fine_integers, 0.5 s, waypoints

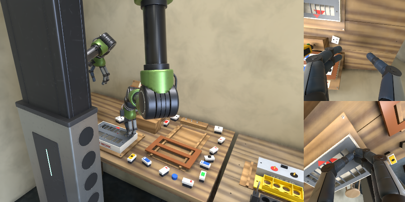R 250 -28 69, -2 -3 -100, -50 -87 4, 1, tips 0 -10 146, 12 10 147, -12 6 146. L 374 268 251, 0 0 -100, 0 100 0, 60, tips 0 39 146, 12 -38 147, -12 -38 147. Base. Camera -527 -574 676, 80 44 -41, 49 -87 3
25037,-2751,6871,30018,-7973,-144,61,0,-1004,14564,1151,980,14731,-1151,554,14609,37364,26825,25090,43,-31409,-43,5953,0,3892,14570,1152,-3770,14682,-1151,-3771,14682,0,0,0

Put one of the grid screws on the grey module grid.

24961,-2783,6444,30022,-7965,-147,0,0,-867,14519,1152,740,14637,-1152,524,14632,37352,26831,25092,42,-31401,-43,6013,0,3894,14608,1152,-3806,14685,-1152,-3807,14685,19,-2,-1
